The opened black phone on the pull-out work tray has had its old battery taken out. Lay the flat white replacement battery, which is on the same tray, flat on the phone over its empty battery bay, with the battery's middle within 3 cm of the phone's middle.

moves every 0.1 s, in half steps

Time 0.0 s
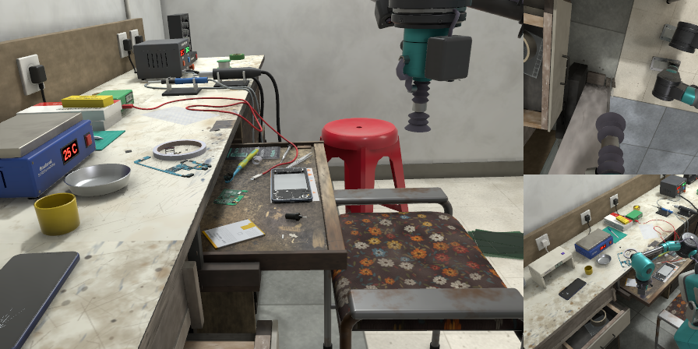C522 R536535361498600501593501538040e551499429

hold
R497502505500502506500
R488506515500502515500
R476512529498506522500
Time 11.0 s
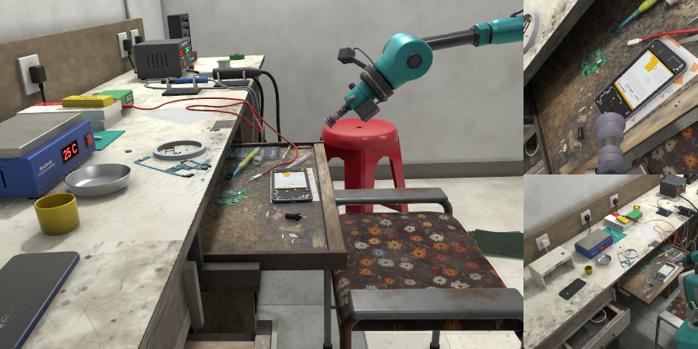C522 R527560462423563503537542583040e631521470

hold
hold
hold
hold
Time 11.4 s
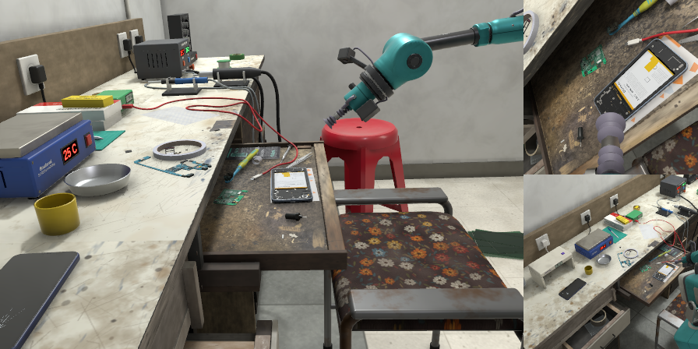C522 R527560462423563503538541583040e631521470

done
